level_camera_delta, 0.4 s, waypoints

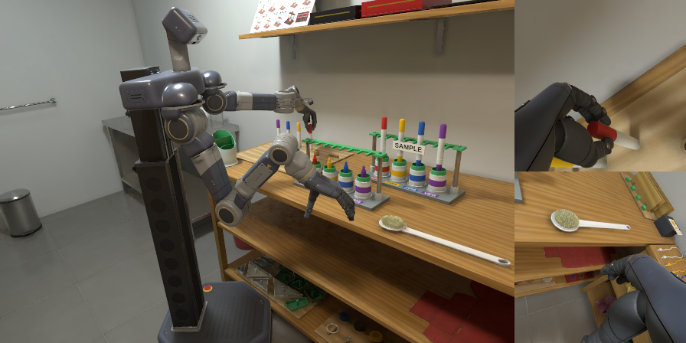R 158 471 844, 0 100 0, 100 0 -7, 96, tips 15 -12 123, 21 106 124, 4 106 125, -13 107 122, -28 104 102. L 249 466 1805, 0 100 0, -76 0 -65, 14, tips 15 -32 124, 24 -60 125, 6 -61 125, -10 -40 63, -21 -40 57. Base. Camera 602, -3 36 93, 100 9 0

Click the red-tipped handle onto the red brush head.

R500500500 L498455476500500500486t501489497i499506498m500506498r500500496l500499497 B500500500
